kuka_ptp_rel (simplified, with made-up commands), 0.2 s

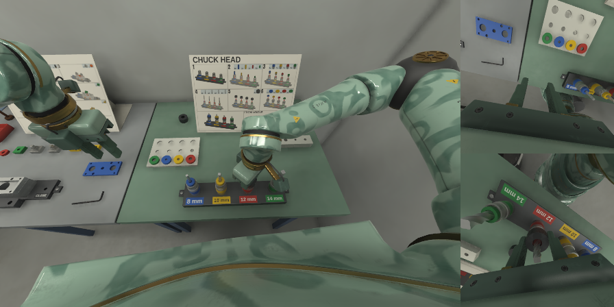R joints 93 29 -106 131 -131 94 34, 302 -91 105, 0 0 -100, -66 75 0, 40. L joints 86 65 -73 127 134 -122 100, 372 275 217, 0 0 -100, -6 -100 0, 37. Torso joints 378. Base. Camera 122 -8 542, 54 -7 -84, -12 -99 0

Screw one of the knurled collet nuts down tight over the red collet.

R: PTP_REL {A1 -3.65, A2 0.79, A3 3.58, A4 0.04, A5 -3.12, A6 4.42, A7 19.83}
R: GRIP(31.4)
